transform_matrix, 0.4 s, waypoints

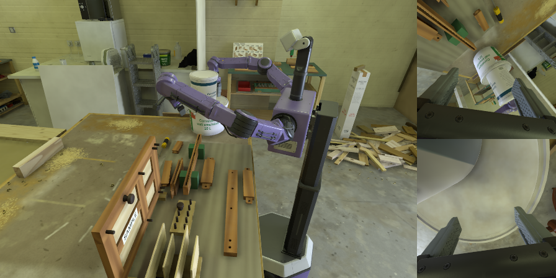R 632 -289 244, -1 2 -100, 91 -41 -2, 94. L 552 336 405, 24 -66 -71, 78 -31 54, 94. Base. Camera -42 1266 866, 36 -78 -51, -91 -42 0
right matrix: 0.409 0.912 -0.012 0.632 0.912 -0.409 0.020 -0.289 0.013 -0.019 -1.000 0.244; gripper: 0.094
left matrix: 0.580 0.779 0.236 0.552 0.684 -0.309 -0.660 0.336 -0.441 0.545 -0.713 0.405; gripper: 0.094
base: 0.000 0.000 0.000

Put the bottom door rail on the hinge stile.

right matrix: 0.389 0.921 0.000 0.631 0.921 -0.389 -0.001 -0.286 -0.001 0.001 -1.000 0.246
left matrix: 0.581 0.779 0.237 0.551 0.684 -0.309 -0.661 0.337 -0.442 0.546 -0.712 0.405
base: 0.000 0.000 0.015
